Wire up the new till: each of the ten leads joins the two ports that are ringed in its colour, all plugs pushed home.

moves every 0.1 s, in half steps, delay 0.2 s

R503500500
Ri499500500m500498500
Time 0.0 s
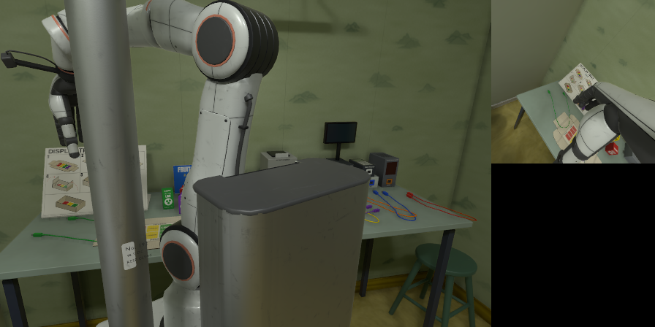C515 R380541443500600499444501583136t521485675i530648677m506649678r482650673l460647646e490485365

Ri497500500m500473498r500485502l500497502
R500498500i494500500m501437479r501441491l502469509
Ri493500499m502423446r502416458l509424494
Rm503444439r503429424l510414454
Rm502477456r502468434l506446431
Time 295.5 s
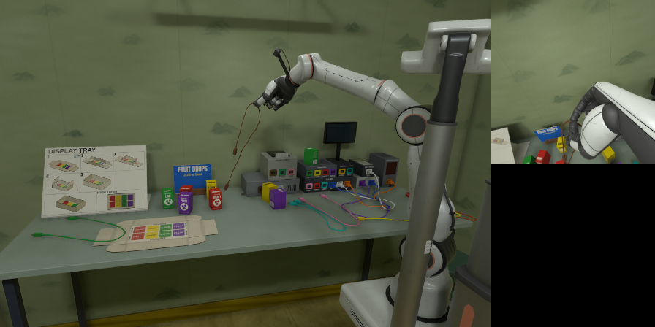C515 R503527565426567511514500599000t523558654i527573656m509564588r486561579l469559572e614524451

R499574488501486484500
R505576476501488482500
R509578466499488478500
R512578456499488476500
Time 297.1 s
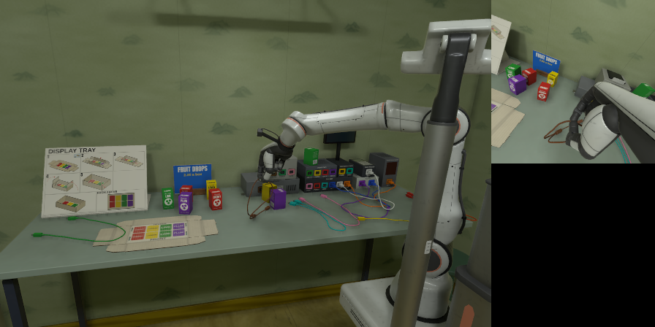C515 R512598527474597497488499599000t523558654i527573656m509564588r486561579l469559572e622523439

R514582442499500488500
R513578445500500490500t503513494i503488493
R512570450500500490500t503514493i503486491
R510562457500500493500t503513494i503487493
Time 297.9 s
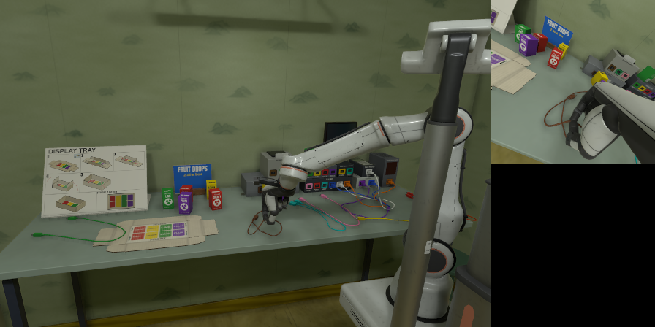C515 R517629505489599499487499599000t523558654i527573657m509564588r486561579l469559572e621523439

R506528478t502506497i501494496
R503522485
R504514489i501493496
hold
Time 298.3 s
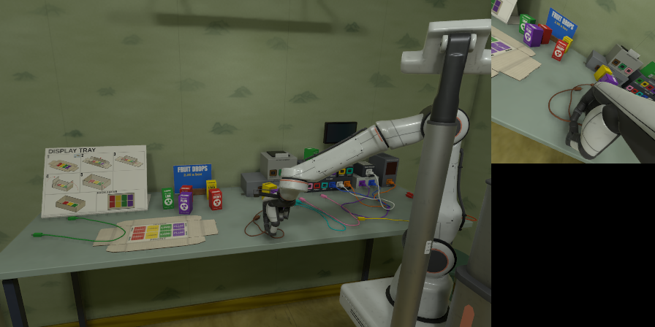C515 R519636501492600499487500599000t523558654i527573657m509564588r486561579l469559572e619523439

hold
hold
hold
hold
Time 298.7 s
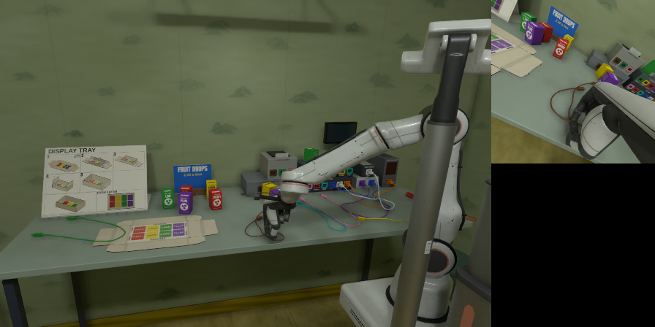C515 R519638500492600499487500599000t523557654i527573657m509564588r486561579l469559572e619523439

hold
hold
R503498500
hold
R503500500
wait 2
Rt502505498i501495497m500500502r500500501l500500501
Rt501499499i500502498m500500503r500500504l501500504
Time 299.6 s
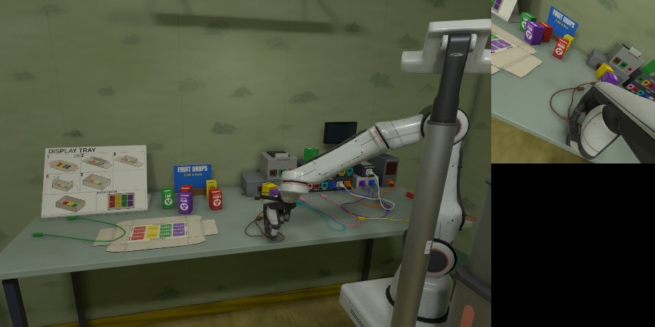C515 R519638500492600499487500599000t523557654i527573657m509564588r486561579l469559572e619523439

Rt501492501i499510500m500496510r500497510l501497509
Rt501489501i498513500m500498514r500496512l501497507
Rt501490501i498511500
Rt500495500i499505500m499501507l500500502
Rt500499500r500500502l501500502
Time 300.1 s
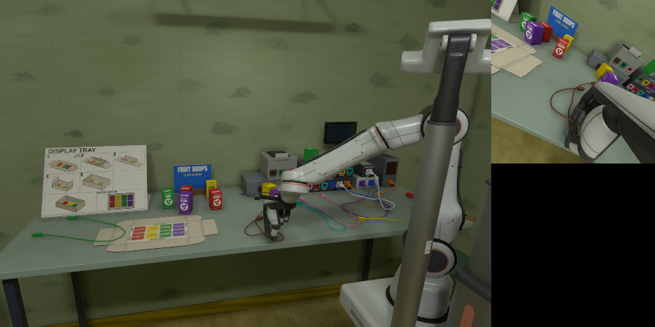C515 R519638500492600499487500599000t524553654i526580656m509561595r486559586l469557578e619523439

Ri500499500l501500502
Rm500501501r500500501l501500502
Rl500500502
R503496500
R503494500l500499501
R502486499l501499501
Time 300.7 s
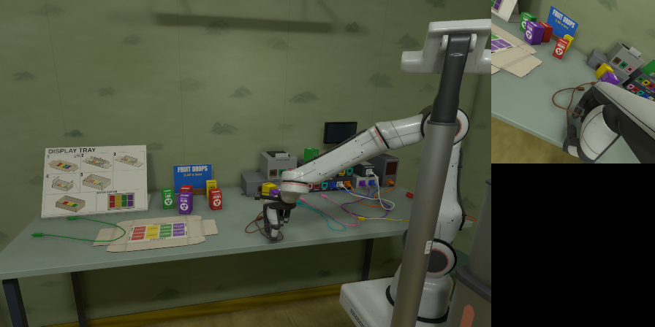C515 R519638500492600499487500599007t524547655i525588657m509562605r486557594l470556583e619523439

R500474500
R500464500
R503460500
R503464500
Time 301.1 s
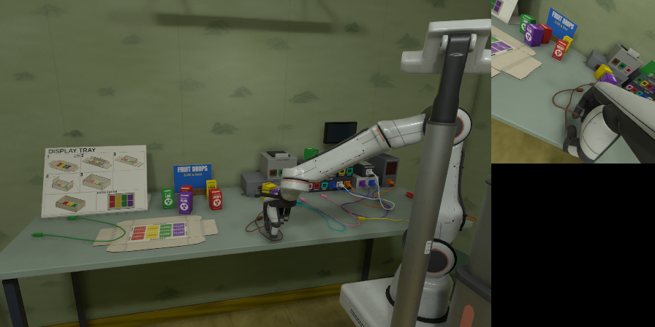C515 R519636500491600499487500599007t524547655i525587656m509562605r486557594l470555584e621523439

R503474500
R502488499
hold
R501498502
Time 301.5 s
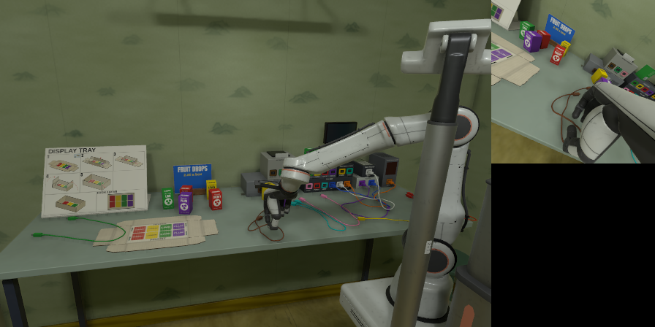C515 R519628500491600499487500599007t524547655i525587656m509562605r486557594l470555584e624522438

hold
hold
R506488505500502507500t500494500i499505500
R512476513499506516500i499506500
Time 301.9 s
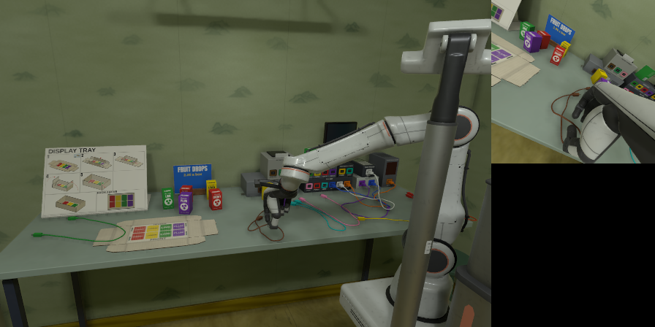C515 R519627500492600499487500599007t524547655i525587656m509562605r486557594l470555584e624522438

R519464518498508527500
R521458524497510532500t500498500
R526456531498512534500
R529460538499516531500
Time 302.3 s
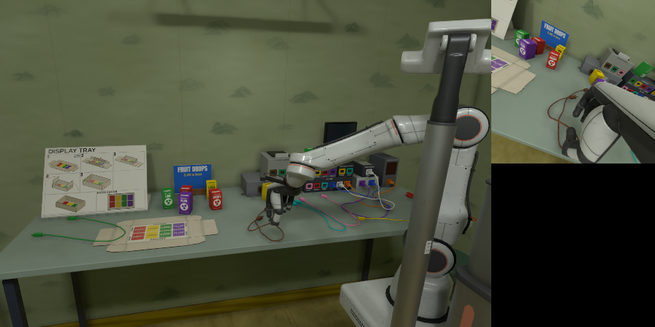C515 R520623502480598498491500600015t524541655i524593657m509562606r486557594l470555584e631523435

R541468557500524520500
R550478575502530509500
R555486582501534502500
R556488583502536499500
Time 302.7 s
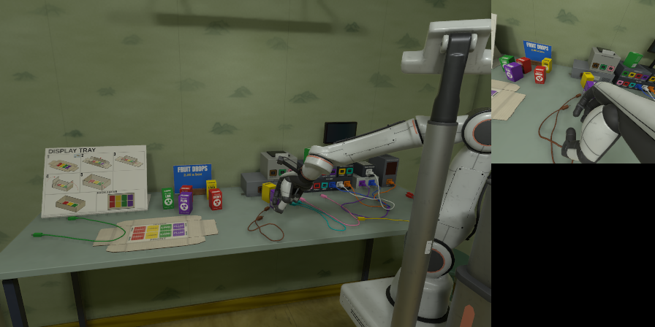C515 R526614511460591501504500600016t524540655i524593657m509562606r486557594l470555584e640524429

R556488583502536499500
R556490583502536499500
R556494583503536498500
R554496584503536498500
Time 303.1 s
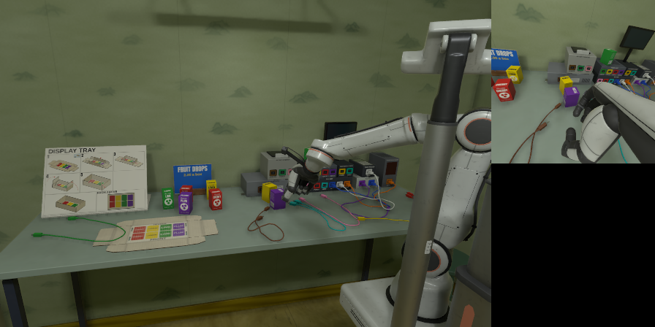C515 R537611530459591511528501596016t524540655i524593657m509562606r486557594l470555584e636523429

R554498584502536499500
R556502583502536499500
R555508582502534496500
R551520577502532496500
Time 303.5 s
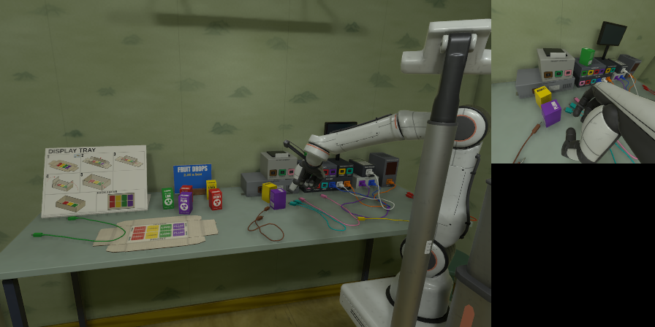C515 R549610549464591521552501585016t524540655i524593657m509562606r486557594l470555584e629523434

R539546561505526496500
R528568544506520495500
R520572530505514494500
R514562522505510494500
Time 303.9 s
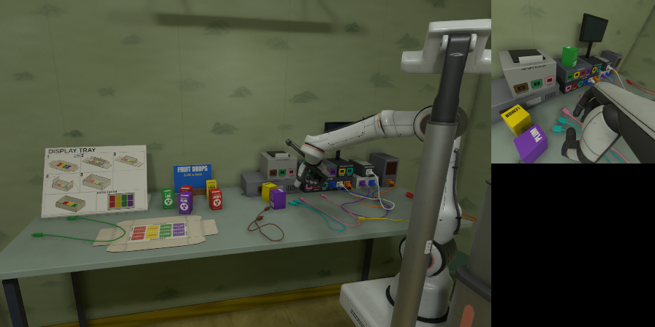C515 R560615565470591529569500572016t524540655i524593657m509562606r486557594l470555584e620523444

R511546514505508496500
R507532510503506498500
R505518504
hold
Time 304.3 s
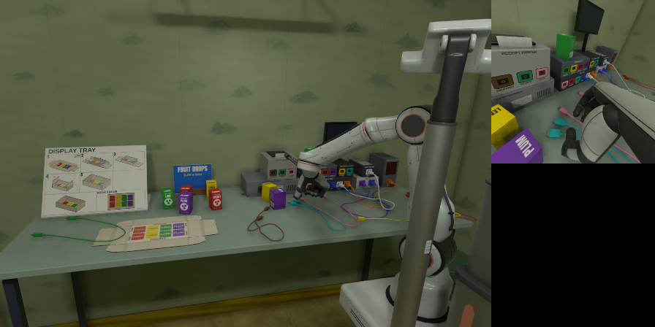C515 R563629571476591534575496566016t524540655i524593657m509562606r486557594l470555584e614525452

R502498499
hold
R501498502
R502502516502496499500
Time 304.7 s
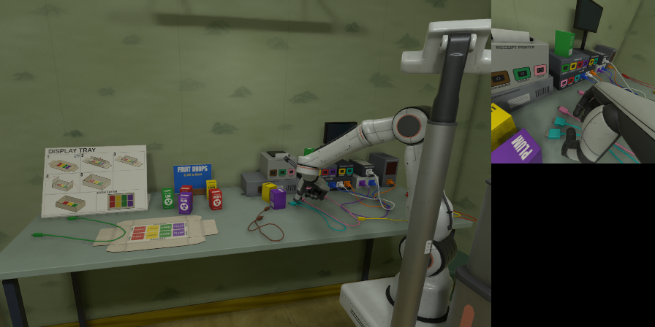C515 R564631572477591535576495565016t524540655i524593657m509562606r486557594l470555584e612525454

R503504533503492498500
R504508542503490498500
R504506545503490498500
R503508543503490500500
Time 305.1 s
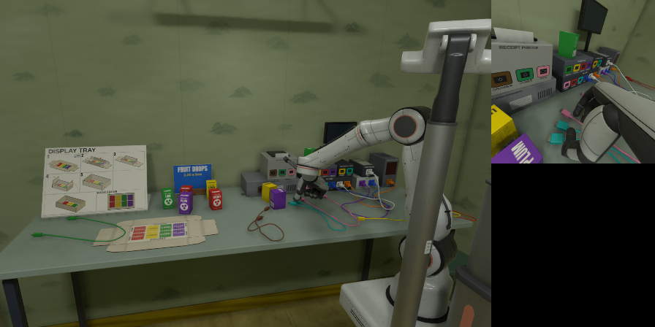C515 R564632577477591535573493568016t524540655i524593657m509562606r486557594l470555584e611526456

R502512539503490500500
R503518523
R503522508
R502514499503500500500
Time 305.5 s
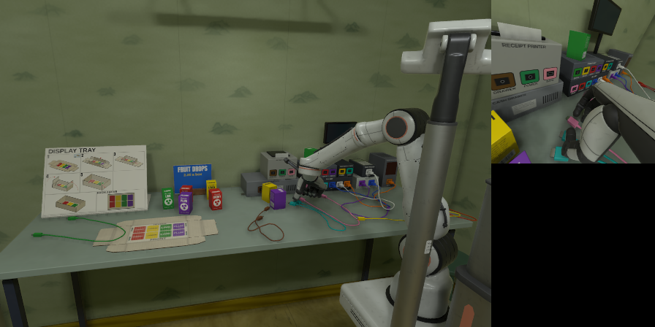C515 R564635585475591534568492573016t524540655i524593657m509562606r486557594l470555584e610527462

hold
Rt499499501
hold
Rt499498501
hold
Rt498498502
R500502500
R491502512t498498502
R481504525
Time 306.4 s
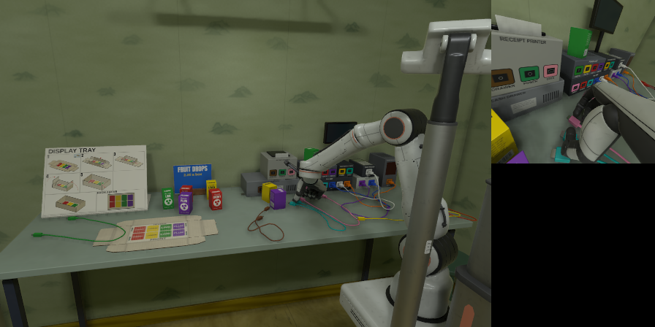C515 R564637586474590534568491573016t525541654i524593657m509562606r486557594l470555584e609528463

R474504532t499498502
R474504532
R474500532
R478490527t501500499
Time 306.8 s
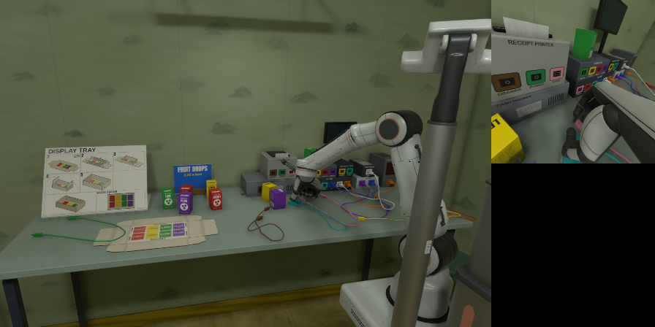C515 R560637590475590534568492573017t523540655i524593657m509562606r486557594l470555584e606530467

R488478511t501501499
R500468493t501501499
R504472472500500503500
R504486459497502502500
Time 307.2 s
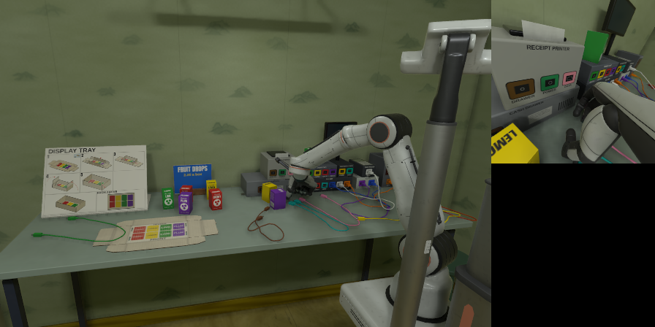C515 R556636596475591534568491573017t524539655i524593657m509562606r486557594l470555584e603532471

R503492458
R503494458498502501500
R504496462
R503494470497500502500
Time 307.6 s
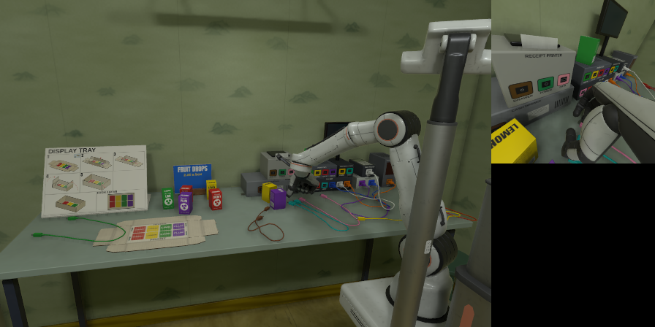C515 R556632589474591534569493572017t524540655i524593657m509562606r486557594l470555584e606529465

R502496483
hold
hold
hold
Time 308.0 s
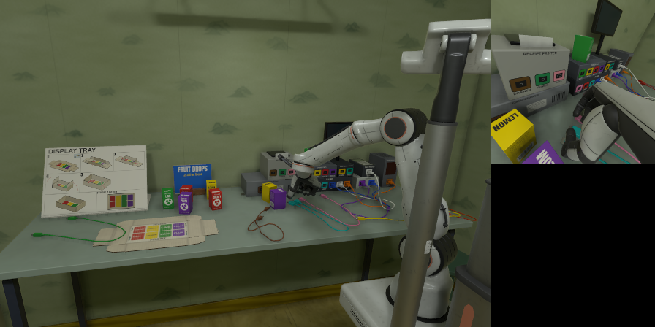C515 R556631583473591533569494572017t524540655i524593657m509562606r486557594l470555584e608528461

R502478493498498501500
R503456488497494502500
R507434482495490504500
R510428477495486504500
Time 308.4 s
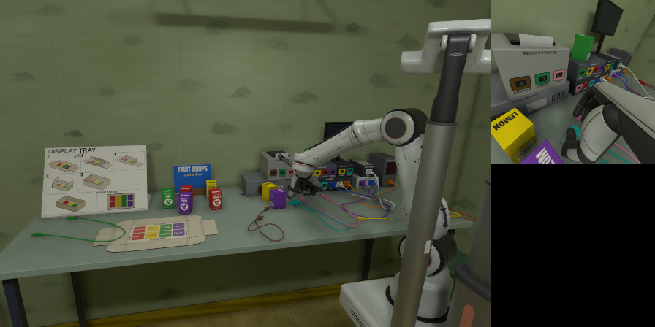C515 R556630582473591532569495572017t524540655i524593657m509562606r486557594l470555584e609527460

R513444465497480502500
R513474455497474502500
R511516459500476500500
R510550470504482499500
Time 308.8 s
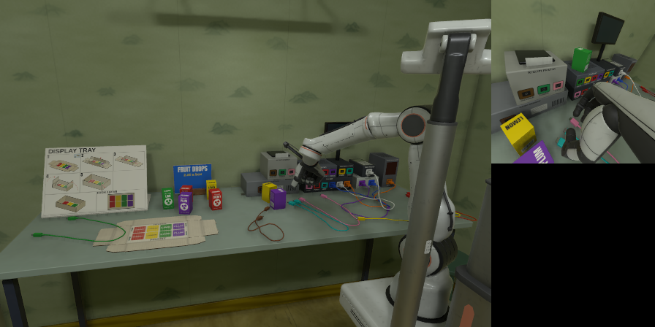C515 R557617577468591526561498579017t524540655i524593657m509562606r486557594l470555584e616524451

R506562478504488499500
R505554484503492498500
R504540489503494498500
R502528493502496499500
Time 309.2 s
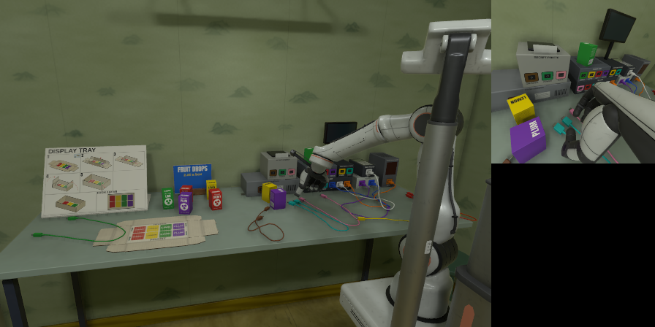C515 R559625569465591523549497587017t524540655i524593657m509562606r486557594l470555584e620523446

R502514496
hold
R502498499
R502498499
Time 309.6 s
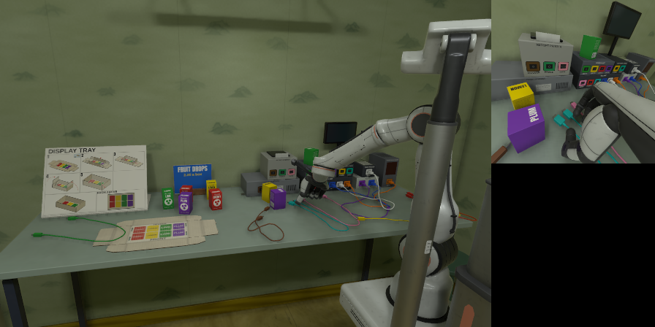C515 R559632568465591523546495589017t524540655i524593657m509562606r486557594l470555584e619523447

R500498500500502500500t500502500i500497500
R497502502500512503500t501505499i501495500
R492506506498524504500i501495500
R489510508497532502500i500495500
R487512510497534502500t500502500i500495500
